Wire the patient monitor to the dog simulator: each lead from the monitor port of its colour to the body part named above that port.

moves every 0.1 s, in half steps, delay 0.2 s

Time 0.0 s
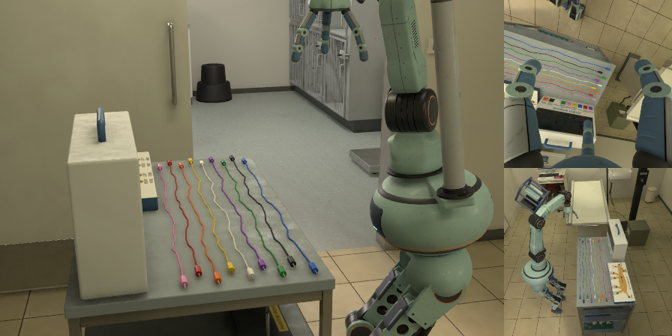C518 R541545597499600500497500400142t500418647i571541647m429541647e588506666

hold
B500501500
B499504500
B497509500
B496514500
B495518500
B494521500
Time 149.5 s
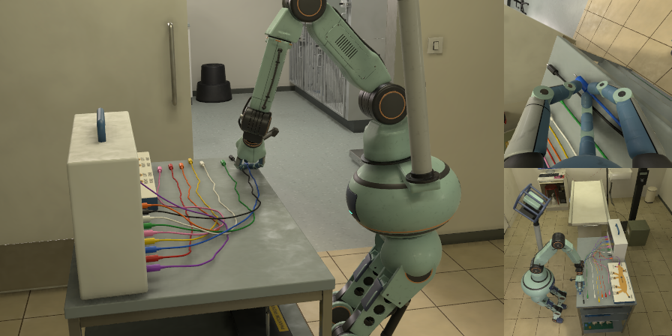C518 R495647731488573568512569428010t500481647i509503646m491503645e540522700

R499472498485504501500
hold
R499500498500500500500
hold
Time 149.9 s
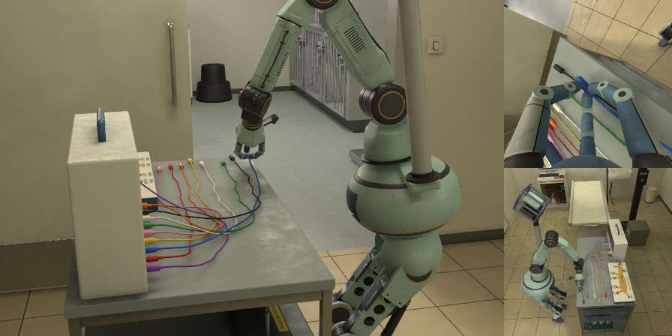C518 R496640730490580559510560420010t500481647i509504646m491503645e547517703

hold
R489486493494502500500
R477470480485502501500
R462456468479504501500
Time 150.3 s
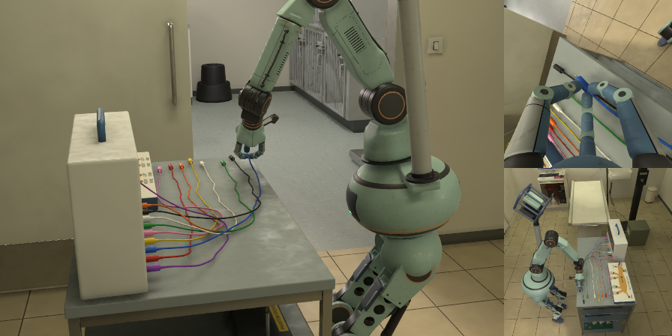C518 R496640730490581558510559420010t500481647i509504646m491503645e548516703

R450446457472506499500
R443446449466506500500
R438448445465506501500
R438458447465506501500
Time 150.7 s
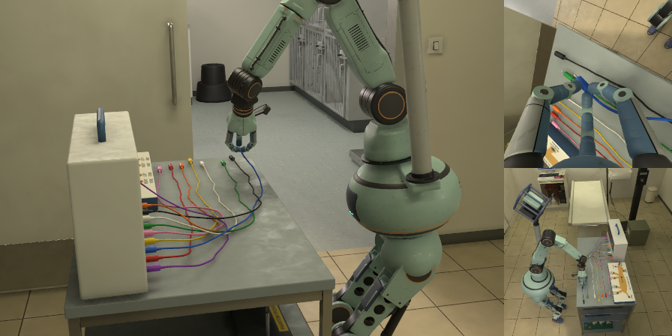C518 R486630721492590543506544410010t500481647i509504646m491503645e553513705

R436466445465506501500
R434472442465506501500
R433478442465506501500
R435488443465506501500
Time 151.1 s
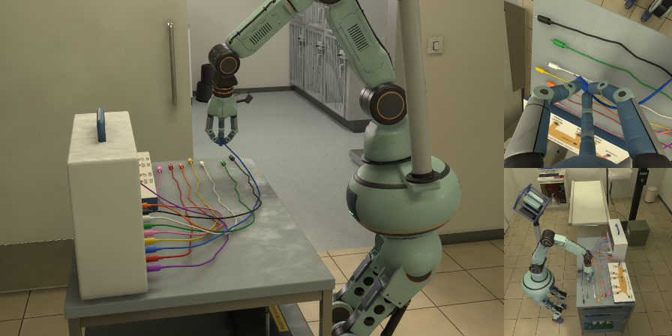C518 R473621709492598519502519402010t500481647i509504646m491503645e550515706

R435494443465506501500
R435498443465508501500
R435502443465508501500
R435504443463506502500
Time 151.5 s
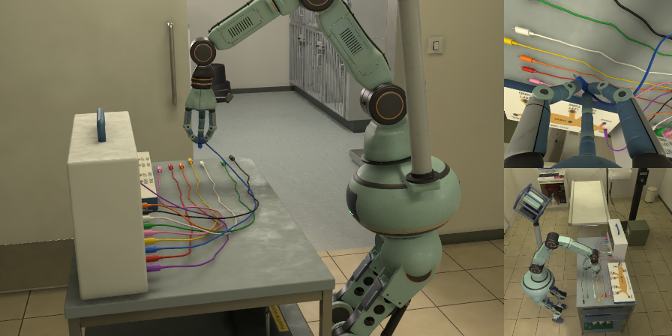C518 R458618695492599493497493400010t500481647i509504646m491503645e540522706

R434504442463506502500
R434504442465508501500
R432504440465508501500
R432506440464506499500
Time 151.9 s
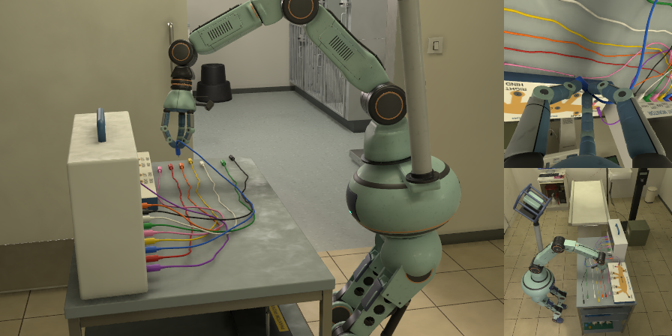C518 R443618682491594467493466406010t500481647i509504646m491503645e529531707

R431508438464506499500
R431510436465508501500
R433512438466508500500
R446522450471506501500
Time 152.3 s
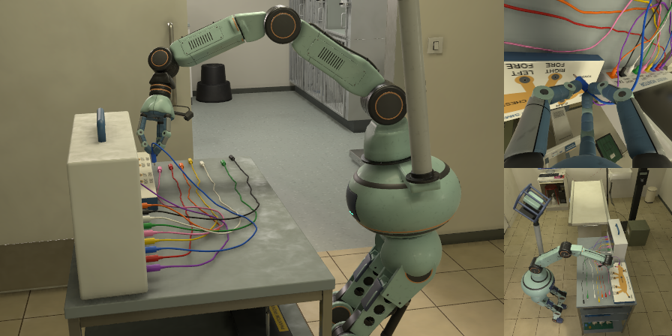C518 R428618667489582444489443418010t500481647i509504646m491503645e517546706

R459534465477506501500
R477540480485504501500
R491538492492502501500
R499524498
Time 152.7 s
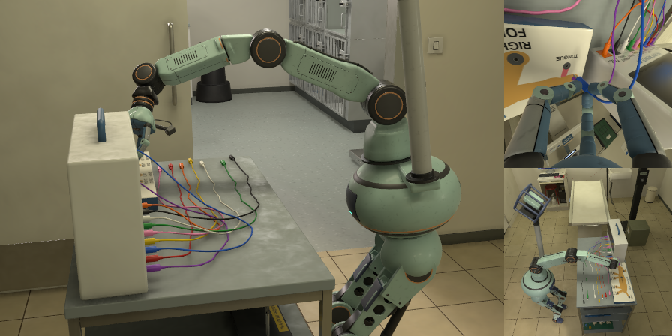C518 R417623657486570430487429431010t500481647i509504646m491503645e510560705

R500510500
R500502500500502500500
hold
hold
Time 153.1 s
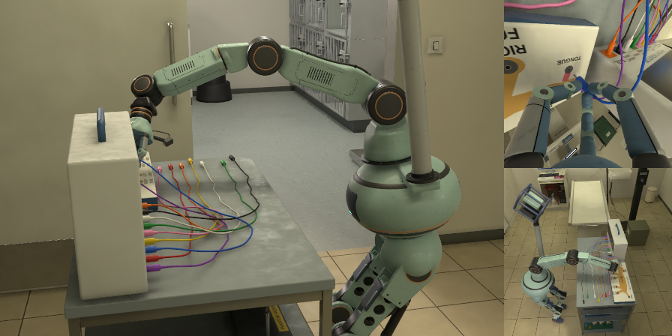C518 R416627657485568429486427433010t500481647i509504646m491503645e509561706

hold
R501510502499500498500
R499520503497502497500
R499520503
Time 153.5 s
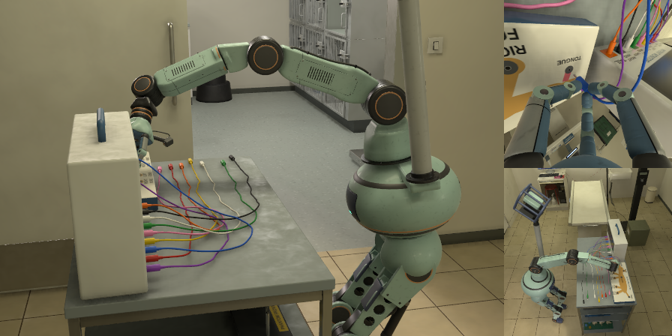C518 R416627657485568429486427433010t500481647i509504646m491503645e509562706

R501514502
R503512501
R500514500
R500514500
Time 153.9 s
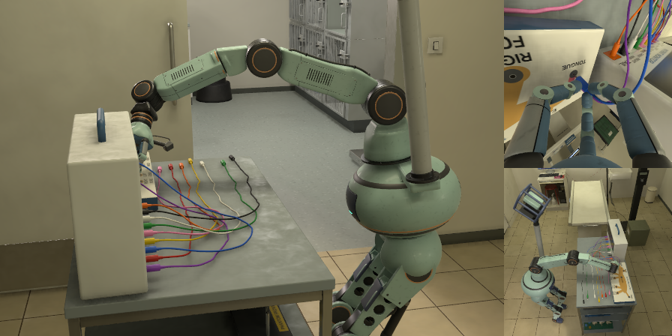C518 R416631657485568428485426434010t500481647i509504646m491503645e508563706

R501516502
R501518502
R501518502
R500520500
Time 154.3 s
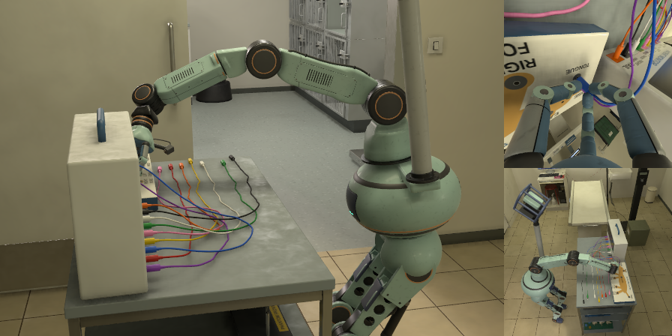C518 R417633658485567428485426434011t500481647i509506646m492506646e508564706

R500524500
R500526500i491495496m508494496
R501524502m508493495
R500524500i491492495
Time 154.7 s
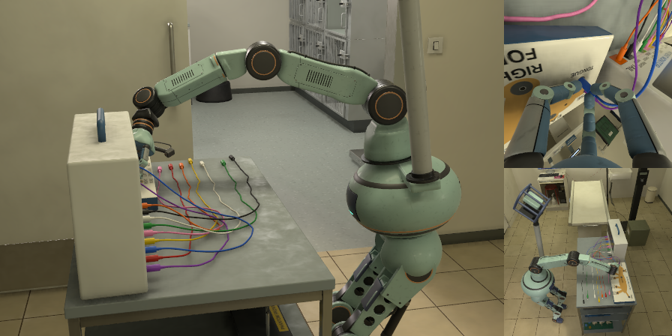C518 R417635658485567427485426435014t500481647i510509647m492509646e508565707

R500522500i491493495m508492495
hold
R500518500
R499502496
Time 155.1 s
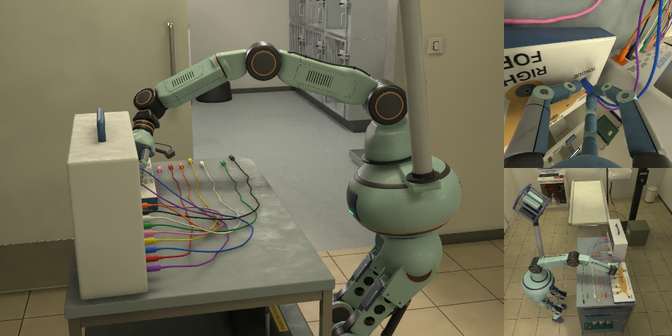C518 R417636659485567427485425435017t500481647i510512647m492512646e508566707

R499488490
R499488492
R499494496i492498496m508497496
Ri492501497m508500497
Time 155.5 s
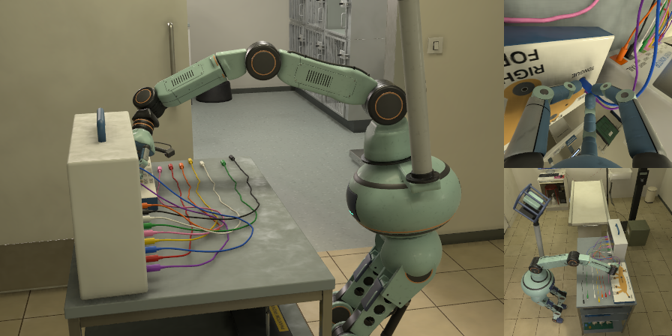C518 R417635658485567428484426434011t500480647i509506646m492506646e508565706

hold
Ri493502497m507501497
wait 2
R502484512503500501500i509505500m489505501
R506468523506498500500i510505500m488506501
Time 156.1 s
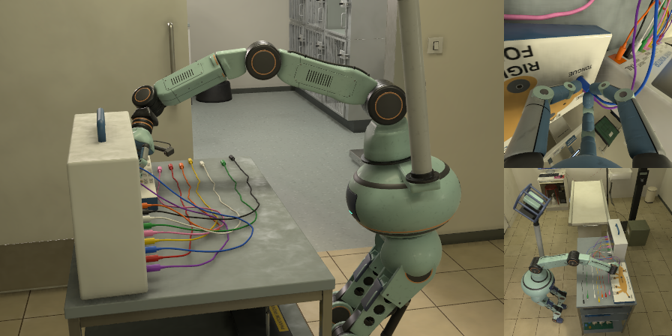C518 R416634658485568428484426434011t500481647i510506646m492505646e508565706

R509460533515494501500i511505501m487506502
R510464537526492502500i504501501m495502501
R512466542532492502500i500500501m500500501
R515472546534492501500i498499500m502499500
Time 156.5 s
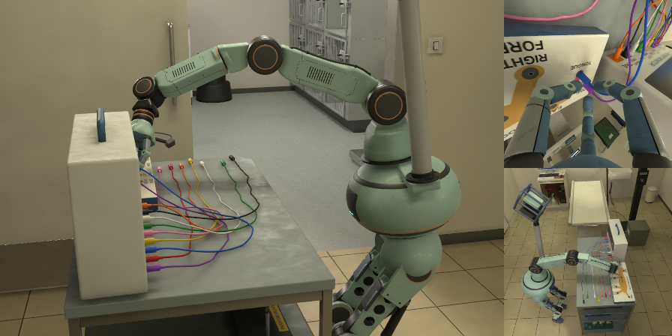C518 R418628663486573434487432428025t500481647i518511646m482511647e511558707

R518480549536490501500
R520486548537490503500
R520490548537490503500
R520492548536490501500
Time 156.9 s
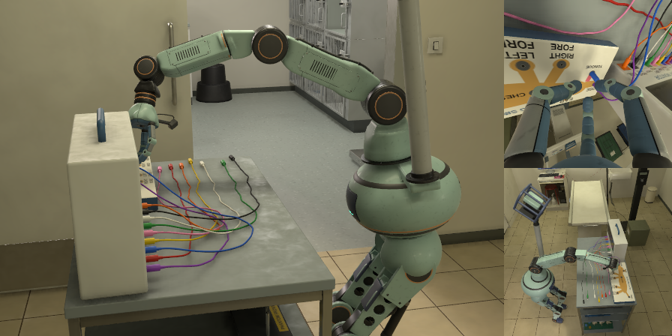C518 R421623674489588454493453412024t500480647i517510647m483510647e514551706

R517496547536490501500
R517496547536490501500
R519500546536490501500
R519502544535490503500
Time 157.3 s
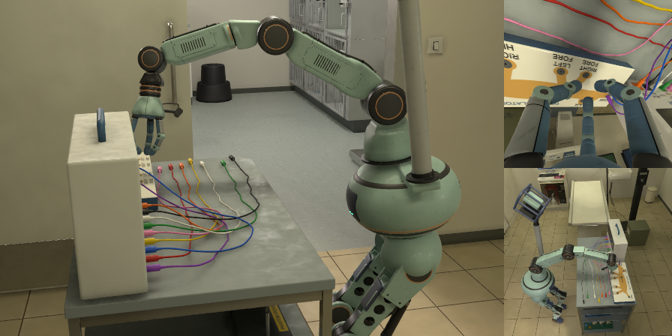C518 R426621685490597478501478402024t500480647i517510646m483510647e518546705

R519508544535492503500
R519510544536492501500
R519514544536490501500
R519516544537490503500
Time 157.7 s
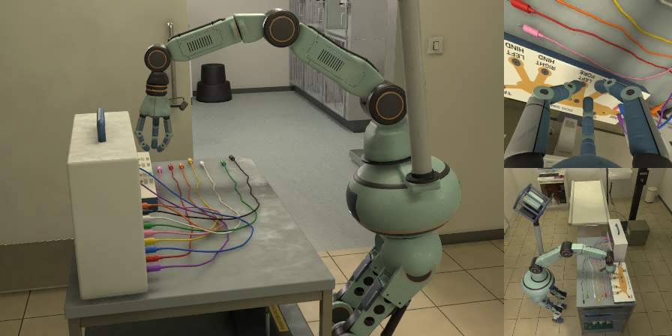C518 R430622696489599503507504400024t500480647i517510646m483510647e521541703

R519518544537492503500
R519522544536492501500
R519524544534490501500
R519524544535490503500
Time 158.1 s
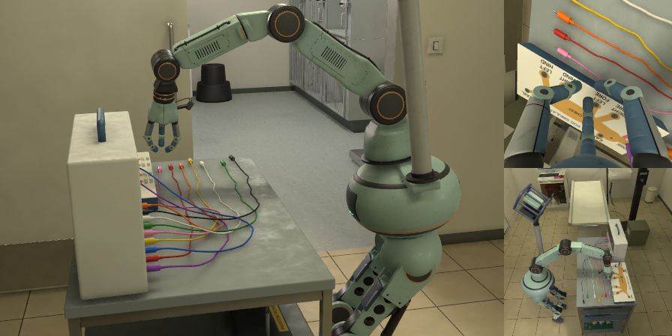C518 R434626707486595529514531406024t500480647i517510646m483510647e523538700

R519528544537490503500
R516536541537490503500
R512544536534492501500
R507546529530492503500
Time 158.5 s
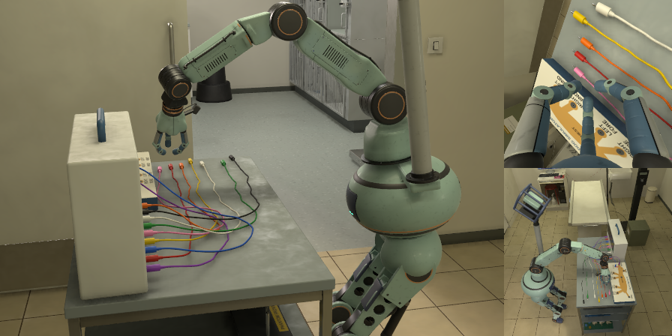C518 R438632717482584551520554418024t500480647i517510646m483510647e524538699

R504544520521494501500
R499538511511498501500
R499522504
hold
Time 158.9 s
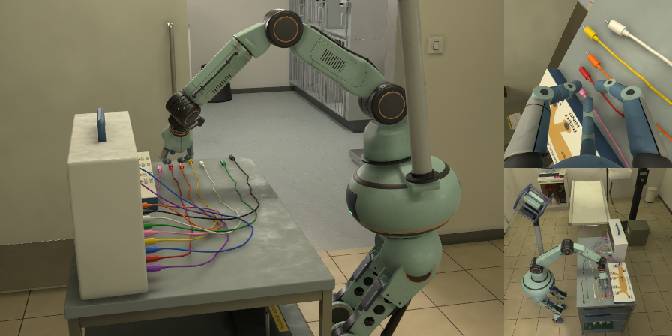C518 R439641723478573565523569431024t500480647i517510646m483510647e520544697

hold
hold
hold
R496504508500494500500
R495508516500488500500
